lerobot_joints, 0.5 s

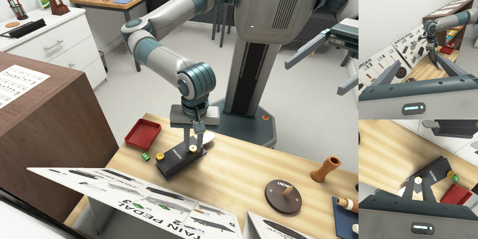R joints 79 33 -78 86 -100 95 42, 680 -208 72, 0 -1 -100, 16 -99 1, 24. L joints 52 31 -27 136 -124 81 18, 587 56 324, 61 -69 -39, -77 -63 -11, 128. Torso joints 601. Base. Camera 1035 -145 590, -65 -19 -73, -25 97 -3
{"right_j1.pos": 78.9, "right_j2.pos": 33.3, "right_j3.pos": -78.3, "right_j4.pos": 85.9, "right_j5.pos": -100.1, "right_j6.pos": 95.0, "right_j7.pos": 42.2, "right_grip.pos": 19, "left_j1.pos": 51.9, "left_j2.pos": 30.8, "left_j3.pos": -27.0, "left_j4.pos": 135.9, "left_j5.pos": -123.6, "left_j6.pos": 80.9, "left_j7.pos": 17.5, "left_grip.pos": 100, "t1.pos": 600.8, "forward.pos": 0.0, "left.pos": 0.0, "turn_left.pos": 0.0}

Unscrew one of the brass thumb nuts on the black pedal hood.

{"right_j1.pos": 80.8, "right_j2.pos": 33.5, "right_j3.pos": -81.3, "right_j4.pos": 85.5, "right_j5.pos": -98.1, "right_j6.pos": 93.1, "right_j7.pos": -26.5, "right_grip.pos": 0, "left_j1.pos": 51.9, "left_j2.pos": 30.8, "left_j3.pos": -27.0, "left_j4.pos": 135.9, "left_j5.pos": -123.6, "left_j6.pos": 80.9, "left_j7.pos": 17.5, "left_grip.pos": 100, "t1.pos": 600.7, "forward.pos": 0.1, "left.pos": 0.0, "turn_left.pos": 0.0}
